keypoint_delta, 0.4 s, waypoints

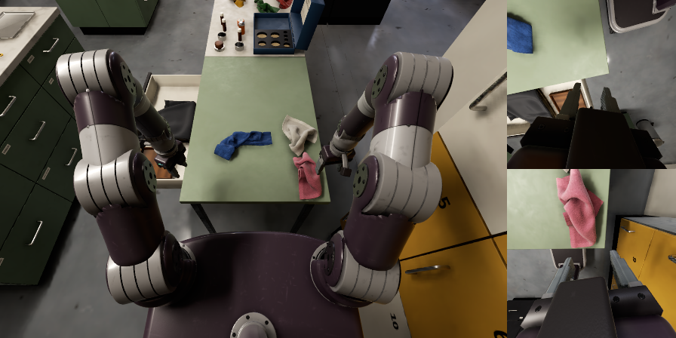R 272 715 411, 0 100 0, 99 0 17, 68. L -272 721 413, 0 100 1, -41 1 -91, 40. Base. Head 0 60. Camera 1024, 0 87 50, 100 0 0

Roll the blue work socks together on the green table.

R500499496500499502500499502 L500499497500499500500499500 B530500500
